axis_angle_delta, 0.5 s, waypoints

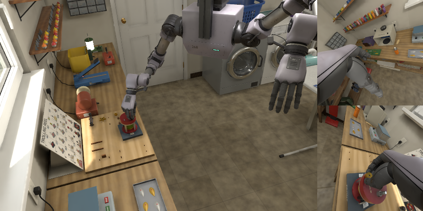R 376 -346 154, 0 0 -100, 98 22 0, 13, tips 15 32 124, 22 60 125, 5 60 125, -12 43 56, -28 40 51. L 592 425 635, 0 0 -100, -100 0 0, 96, tips 15 12 123, 26 -105 124, 5 -106 125, -16 -106 122, -40 -102 103. Base. Camera 1357 447 1127, -69 -42 -59, -48 88 -7

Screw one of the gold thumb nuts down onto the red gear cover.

right position: 0.0 -0.1 0.0; rotation: -0.01 0.00 -1.00 41.0; gripper: 0.0; thumb: 0.4 2.2 -0.8; index: -0.1 -1.3 -0.4; middle: 0.0 -0.9 -0.5; ring: 0.0 0.0 0.0; little: 0.0 -0.1 0.0
left position: 0.0 0.0 0.0
base: 0.0 0.0 0.0
